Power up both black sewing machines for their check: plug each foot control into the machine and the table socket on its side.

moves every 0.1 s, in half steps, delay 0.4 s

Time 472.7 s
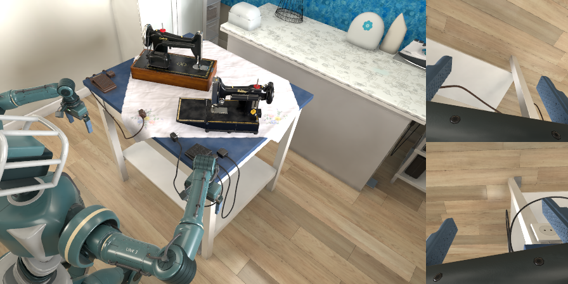C547 R500733390500600499414500551110e485684317 L358745496499600500414500551110e287701475

hold
R505498503501502494500 L505498503504502495500
R514496507504508482500 L512492508514506489500
R525494512509510471500 L520488514521510483500
R533490515514508465500 L529482518528512478500
R537486520519504460500 L534478521533514473500
R540482523525498456500 L540474523538514471500
R541478530530490455500 L544470525540516470500
R540474537533484454500 L548464525544518468500
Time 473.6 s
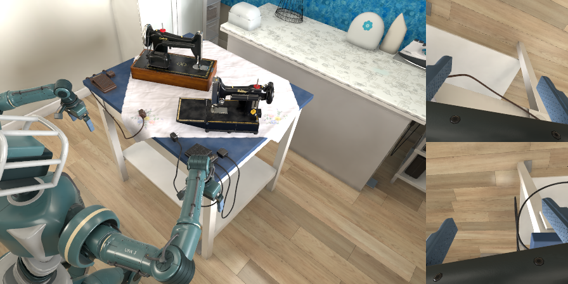C547 R504732392516599504418511556110e484684316 L361743498509599511417501556110e285701474

R538468542533480454500 L550460526547518467500
R532462550534474456500e507566481 L552456525547520467500e481510489
R525460560535470459500e498532481 L553454523548522469500e484510488
R517456568534468461500e493508486 L551452522550522468500e486514491
R508454572532468460500 L549450519549522470500
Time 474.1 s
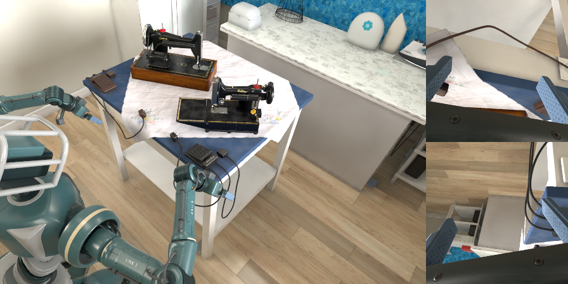C547 R515726401553579532422530555110e484694310 L373735505540581543427500569110e279704470

R498452574532466460500 L547446513550522473500
R489452574529466456500 L545446508553524476500
R479452572527468453500 L542448504554526479500
R471454570526470450500 L537448502555526482500
R466454568523470447500 L534448498557526487500
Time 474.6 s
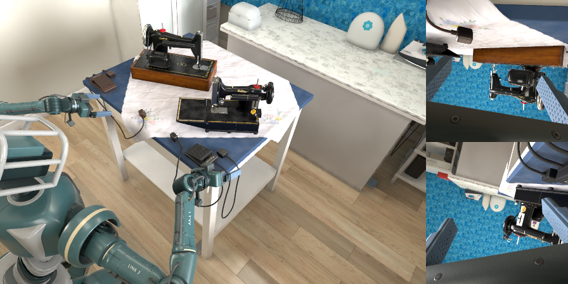C547 R519714419560539569422544543110e485704306 L388721511570539560441484579110e276708468

R459454563520470443500 L529450494558524494500
R455456558518472442500 L525452490559524497500
R449460551515470441500 L518456486561524502500
R447462546512470437500 L511460485563522508500
R446464539508472435500 L506462483565520513500
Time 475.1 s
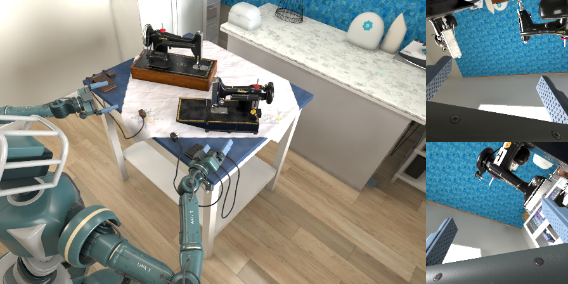C547 R511700439542494590436569534110e490717314 L398707511587497549456451575110e277714470

R445468532505474434500 L500468482567518518500
R444472525501476432500 L493470481569516522500
R447478519499478433500 L489476481569514526500
R450482512494484433500e507478512 L486480482570510529500e498476499
R454484509491488434500e506492512 L485482484571504532500e497472496
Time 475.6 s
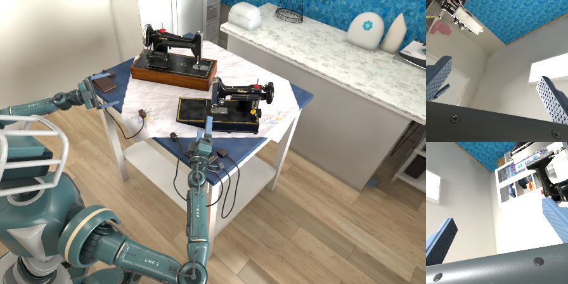C547 R496690452503469595477592531110e494730327 L402696507596483522475412541110e280719472

R456488508488494432500e508448511 L484484488570500535500
R462490506485500433500e503418499 L482486491569494537500e497482496
R465490499481504432500 L483488494567488536500e494460490
R470494497480510431500 L486490498564484537500
R478496496481516438500 L485486499563482534500
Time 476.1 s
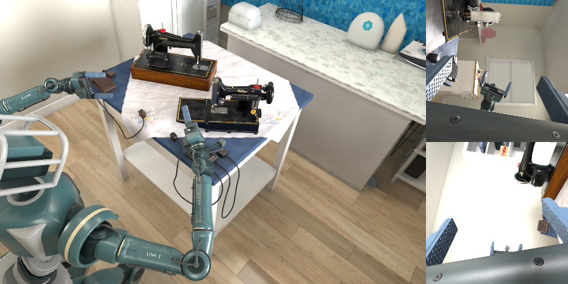C547 R481685456470485594538589526110e497721334 L398690502600505506507405470110e279712471

R482498496483520441500 L486490502560478533500
R486498496487526443500 L487488505557474529500
R492498494491530445500 L489486504555472524500
R498496495495532449500 L491486505551474519500
R501494494503532453500 L490488506546474515500
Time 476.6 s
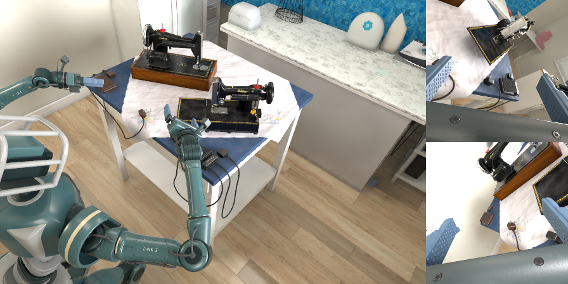C547 R475684456479516596582557508110e497707334 L394687502592526528539442428110e278704469

R501494494506528459500 L493488506539478512500
R501494494506524468500 L495490502530482507500
R502496496503516479500 L496494503519488502500
R500498500502506492500
L500500500502498501500
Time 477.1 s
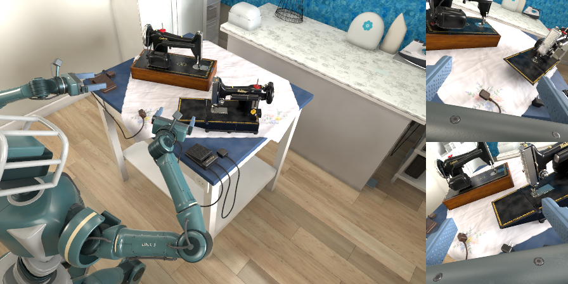C547 R473683454517521596597512480110e496700338 L391683503576521562565490425110e280698469

hold
L500500500
hold
B500501498
B501504492
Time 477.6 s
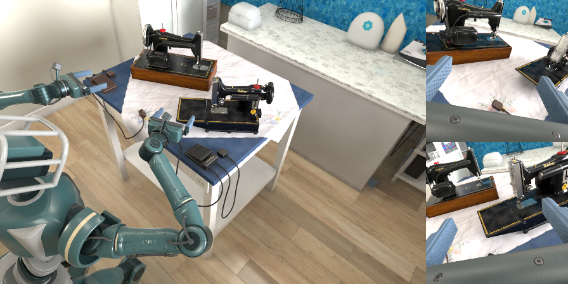C547 R473682453529515595596500471110e496698341 L391682503570515570571500429110e281697470

B503508484
B505513476
B506517469
B507520462
B509523455
B510526449
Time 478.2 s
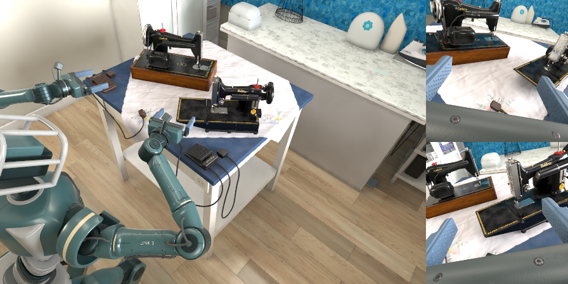C547 R474682452531515594595500469110e494698339 L393682503572515568569500427110e283697474

B511529444
B512532439
B513533435
B514534433
B514535431
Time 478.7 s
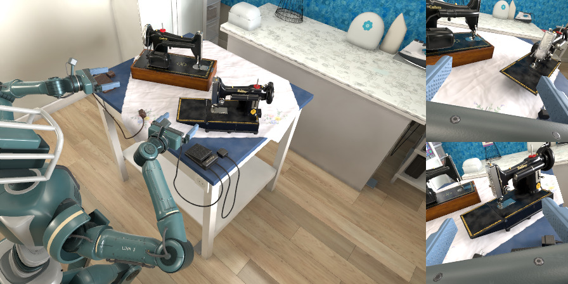C547 R479682444545515588589500454110e481698329 L407682508582515556556500417110e293697495

R500500500 B514536430
B514537430
B515536430
B514535431
B513534434
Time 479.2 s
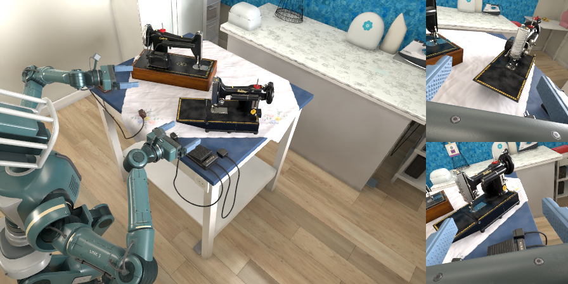C547 R483682430566515574575500434110e456698318 L429682509593515534534500406110e317697526

B513532438
B512530442
B511527446
B509525452
B508522458
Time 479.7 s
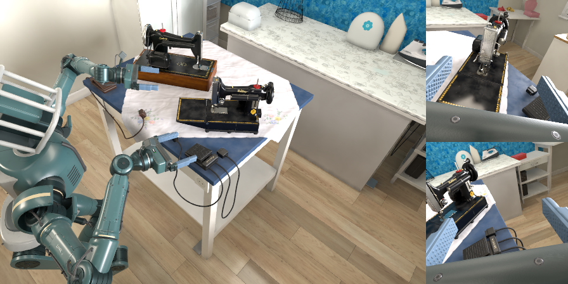C547 R484682414583515554554500416110e428698313 L453682505599515508508500400110e349697551

B506518465
B505514472
B504510480
B502507488
B500503495
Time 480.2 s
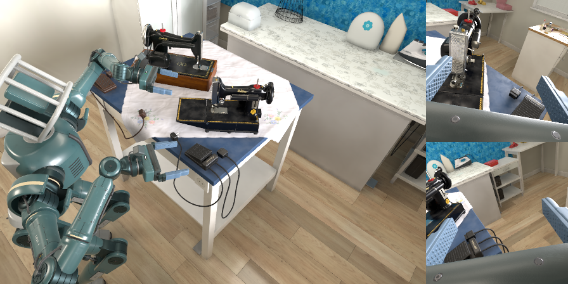C547 R482682402592515536537500407110e407698315 L470682498598515488488500401110e377697564

B498502498
B494504498
B489508497
B484512495
B479516493
